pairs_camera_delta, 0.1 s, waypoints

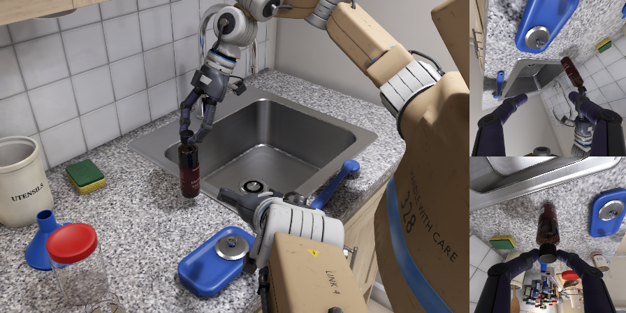R -97 -46 896, -42 85 31, 51 50 -70, 21, tips 0 -19 145, 0 19 146. L 29 78 741, -17 -5 99, -93 -33 -17, 66, tips 0 42 146, 0 -41 147. Camera 832, 1 -82 -57

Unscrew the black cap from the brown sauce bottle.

R: position x=+45 y=+22 z=-28 rotation rx=-0.4 ry=-10.6 rz=-8.1 grip=-15 thumb thumb_x=+0 thumb_y=+29 thumb_z=-15 index index_x=+0 index_y=-44 index_z=-27 | L: position x=-11 y=+8 z=+48 rotation rx=+16.3 ry=+1.0 rz=-13.6 grip=+1 thumb thumb_x=+0 thumb_y=+0 thumb_z=+0 index index_x=+0 index_y=-1 index_z=+0
